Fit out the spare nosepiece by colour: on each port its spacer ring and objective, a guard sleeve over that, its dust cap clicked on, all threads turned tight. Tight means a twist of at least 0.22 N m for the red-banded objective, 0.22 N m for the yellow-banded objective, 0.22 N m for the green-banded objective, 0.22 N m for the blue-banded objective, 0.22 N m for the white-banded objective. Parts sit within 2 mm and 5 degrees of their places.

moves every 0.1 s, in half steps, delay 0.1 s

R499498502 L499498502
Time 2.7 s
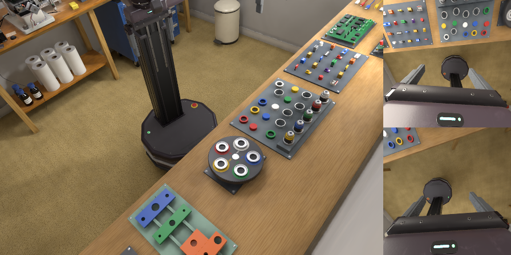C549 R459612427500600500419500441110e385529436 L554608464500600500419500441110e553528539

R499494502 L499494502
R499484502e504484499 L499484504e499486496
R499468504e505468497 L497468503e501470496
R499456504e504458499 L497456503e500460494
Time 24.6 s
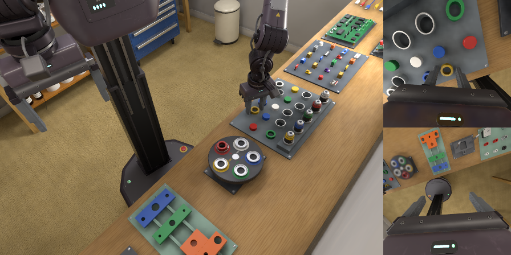C549 R437585335500600500417500444110e363502347 L538682418500600500405500468042e555560470

L498500499500500500460
hold
L499498502
L499498502500500500468
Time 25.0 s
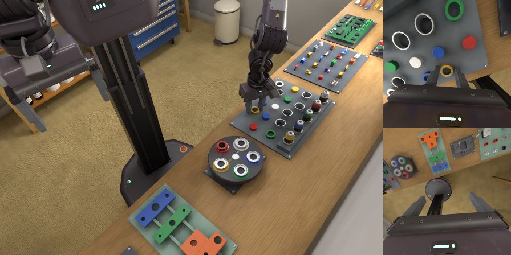C549 R437585335500600500417500444110e363502347 L538682418500600500405500469031e555560470

L498498501
hold
hold
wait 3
L496488499
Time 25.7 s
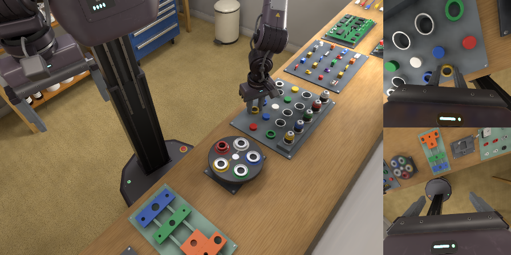C549 R437585335500600500417500444110e363502347 L538682418500600500405500469031e555560470

L494474492
L485448477
L475428464
L467430445
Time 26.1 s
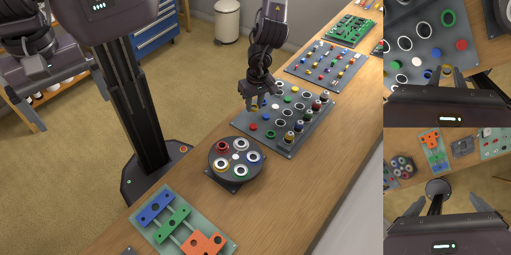C549 R437585335500600500417500444110e363502347 L536673414500600499405500469031e555558471

L459442429
L453464421e500494409
L450486416
L450496416
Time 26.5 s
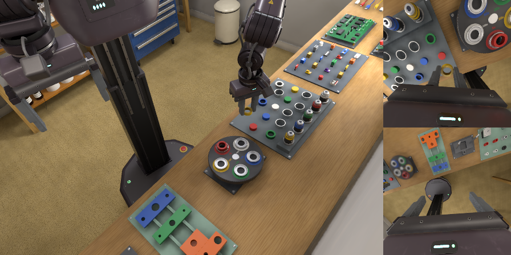C549 R437585335500600500417500444110e363502347 L527663398500600500405500469031e556556458

L449498415
L450498418
L451498420e467508410
L453498423e463508417
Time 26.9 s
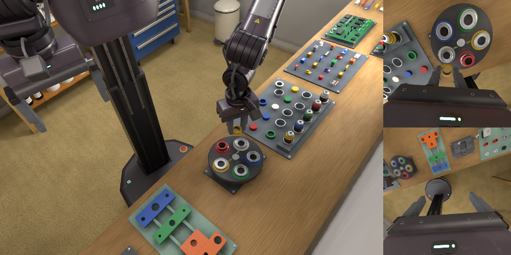C549 R437585334500600500417500444110e363502347 L516663379500600500405500468031e552559437

L458498426e460506425
L462498436
L469498446
L476498460
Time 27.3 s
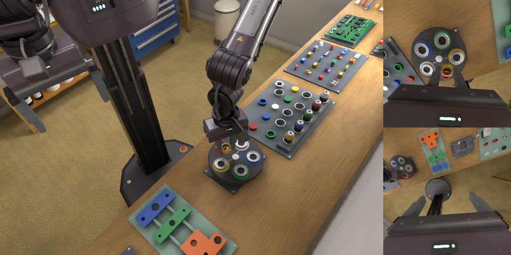C549 R436585334500600500417500444110e363502347 L507663363500600500405500468031e543560420

L483500472
L490500485
L495500495
L498510499
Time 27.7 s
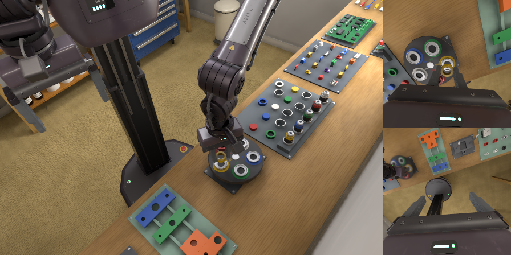C549 R436585334500600500417500444110e363502347 L503663357500600500405500468031e538561414

L499520502
L501520502
L501512502
L499506502
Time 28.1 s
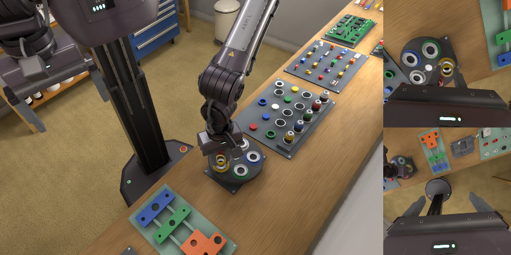C549 R436585334500600500417500444110e363502347 L503667357500600500405500469031e537563413

hold
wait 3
L501498502
L503498505
hold
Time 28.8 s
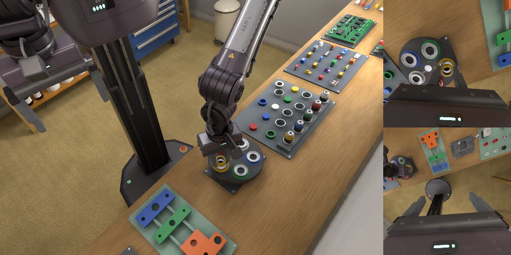C549 R436585334500600500417500444110e363502347 L503667357500600500405500469031e537564413

hold
hold
L501502502
L501506504
L499510504
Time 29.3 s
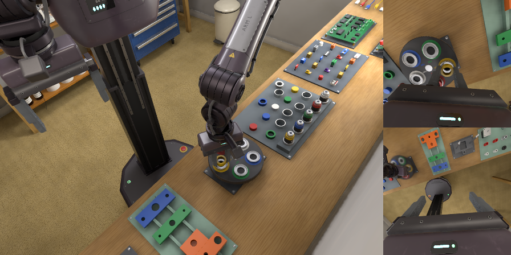C549 R436585334500600500417500444110e363502347 L504668357500600500405500468031e537564413

L499510502
L499508502
L499506504
hold
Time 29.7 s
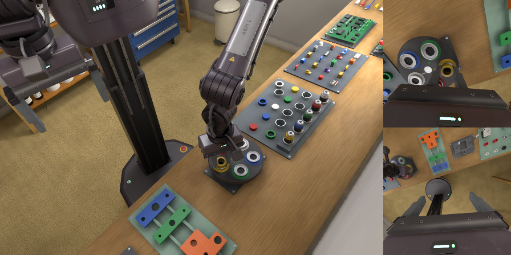C549 R436585334500600500417500444110e363502347 L504670357500600500405500468031e537565413

hold
L499498502
hold
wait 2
L501498504500500500511
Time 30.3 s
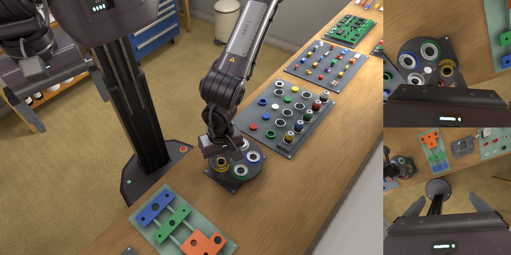C549 R436585334500600500417500444110e363502347 L504670357500600500405500469031e537565413

hold
hold
hold
hold
L499492502
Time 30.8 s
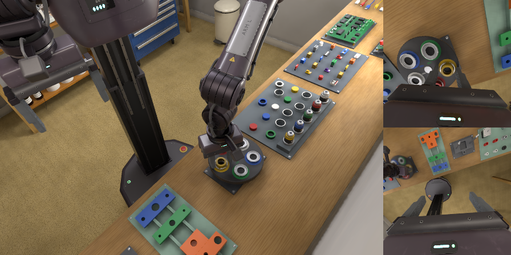C549 R436585334500600500417500444110e363502347 L504670357500600500405500469042e537565413

L499482502
L508472508500498500500
L520466518500494500500
L537474531500492500500
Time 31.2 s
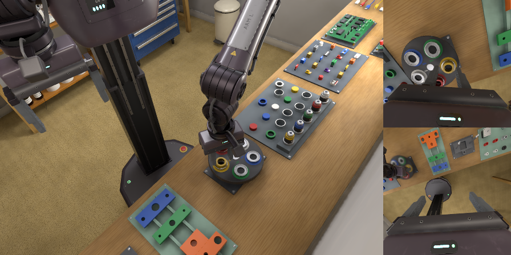C549 R436585334500600500417500444110e363502347 L505666358500600500405500467042e538563414

L554488544500490500500
L570498554500490500500e539490561
L579500561500492500500e538486564
L582498564500490500500e536486572
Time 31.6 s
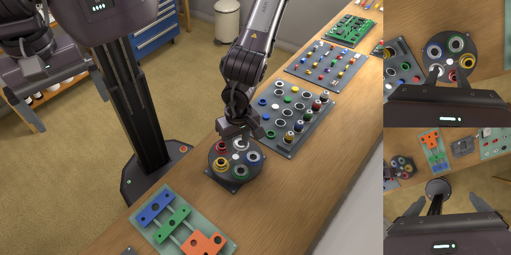C549 R436585334500600500417500444110e363502347 L518663368500600500408500461042e546561425

L580498563500490500500e531492575
L575500560500490500500e523492567
L570500556500490500500e517492559
L560498545500492500500e512490547
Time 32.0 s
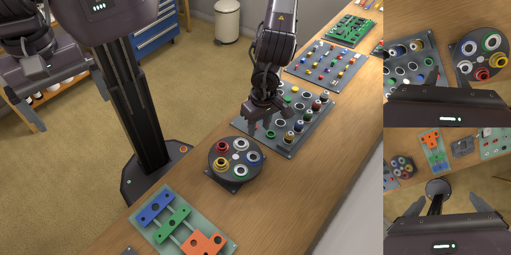C549 R437585335500600500417500444110e363502347 L536663381500600500411500453042e553558442

L548498538500492500500
L534500528500490500500
L521502520500490500500
L511516511501490498500
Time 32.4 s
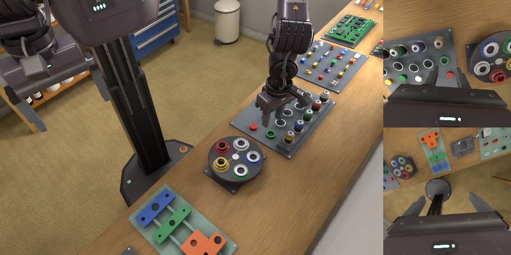C549 R437585335500600500417500444110e363502347 L546663389500600500415499447042e555557452

L505532505501492498500
L501542502500494500500
L499544502
L498532501
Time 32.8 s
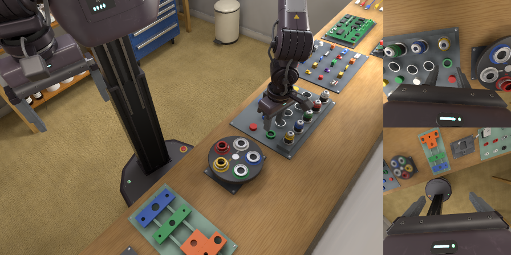C549 R437585335500600500417500444110e363502347 L547671389500600500418500443042e555560452

L498516501
L498506501
hold
hold
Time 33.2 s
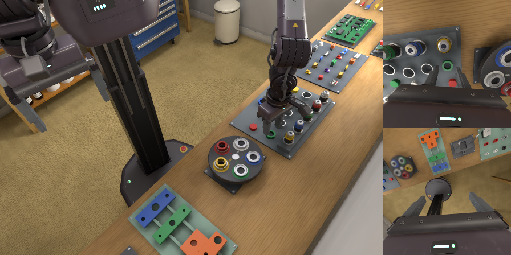C549 R437585335500600500417500444110e363502347 L547675390500600500418500443042e554562450

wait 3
L498498499
L496498499
hold
hold
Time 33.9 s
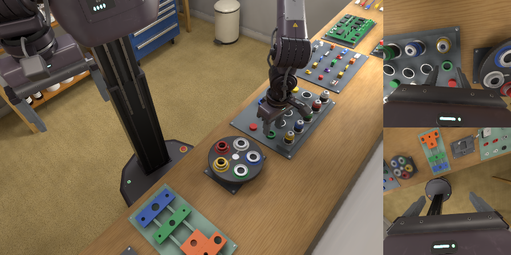C549 R437585335500600500417500444110e363502347 L547675389500600500418500443042e554562450

L499516504
L499532504
L498530501
L498520501
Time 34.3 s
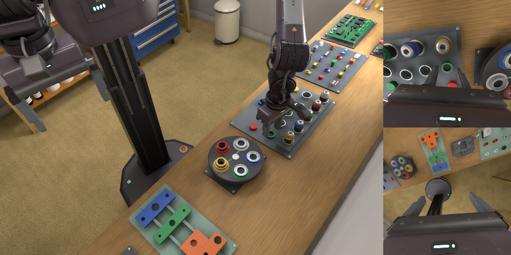C549 R437585335500600500417500444110e363502347 L547679389500600500418500443042e554564449

L498508501
hold
hold
L499498502500498500460
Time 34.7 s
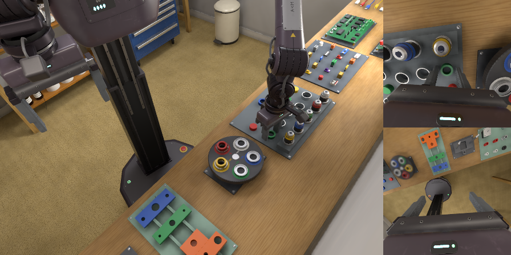C549 R437585335500600500417500444110e363502347 L547681389500600500418500443042e553566448

L499500502500498500460
L499500502500500500460e499496489
hold
L498496499500500500469
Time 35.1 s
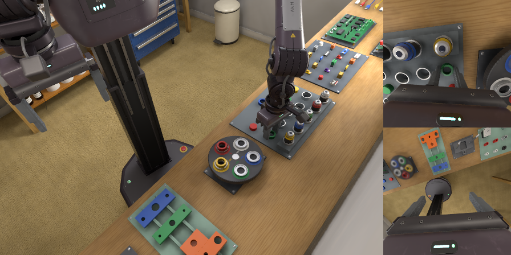C549 R437585335500600500417500444110e363502347 L547682389500600500418500442031e553565448

hold
hold
hold
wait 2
L498490501
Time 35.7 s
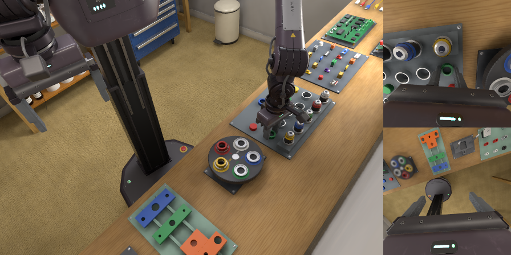C549 R437585335500600500417500444110e363502347 L547681389500600500418500442030e553565447

L496474499
L490448491
L481428480
L465428459
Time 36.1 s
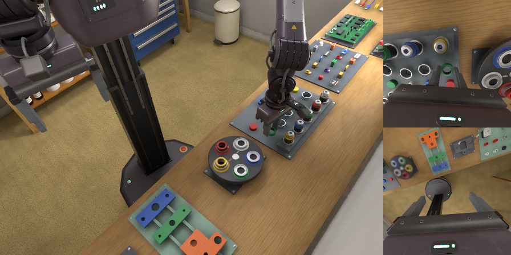C549 R437585335500600500417500444110e363502347 L546673388500600500418500442030e554562449

L452442441
L441464428e481492424
L437484420e472500413
L436496422e465508416
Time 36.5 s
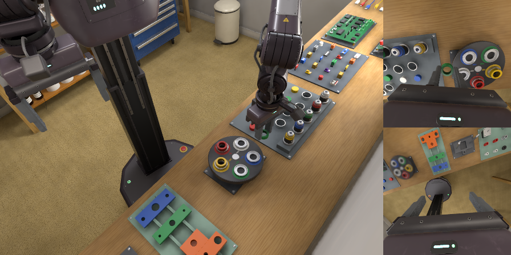C549 R437585335500600500417500444110e363502347 L535663374500600500418500442030e552559439

L440498425e460510419
L447498436
L455498446
L464498459
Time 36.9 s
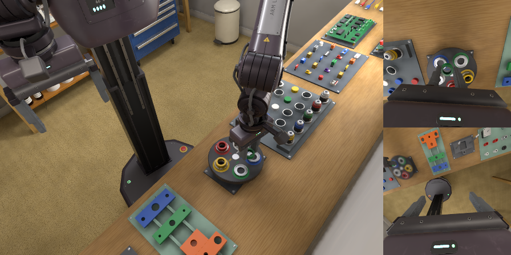C549 R436585334500600500417500444110e363502347 L522663357500600500418500442030e544561422

L475498470
L484498481
L492502490
L497510497
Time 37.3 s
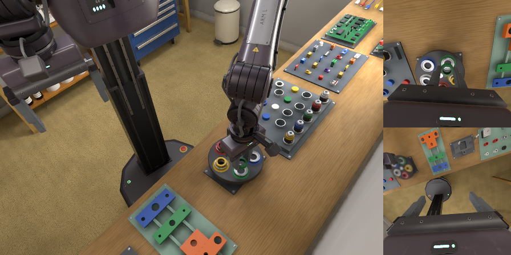C549 R436585334500600500417500444110e363502347 L517663351500600500418500442030e539562415

L499520502
L499520504
L499512504
L501504502
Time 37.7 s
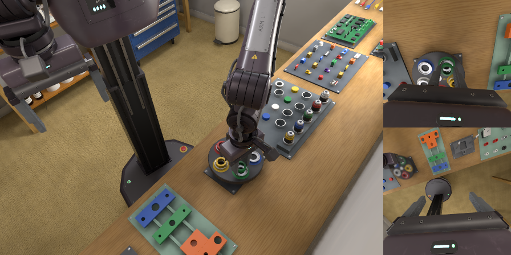C549 R436585334500600500417500444110e363502347 L517667350500600500418500442030e538564414

hold
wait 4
L501500504
hold
hold
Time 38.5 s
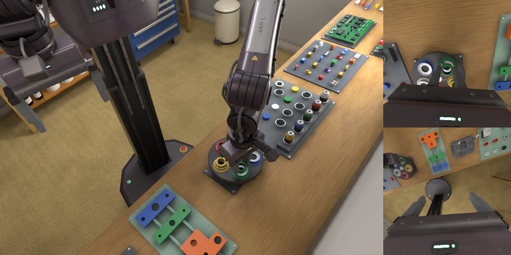C549 R436585334500600500417500444110e363502347 L517667351500600500418500442030e538565414

hold
L499500504
L498504506
L499508504
L499510502
L499510502
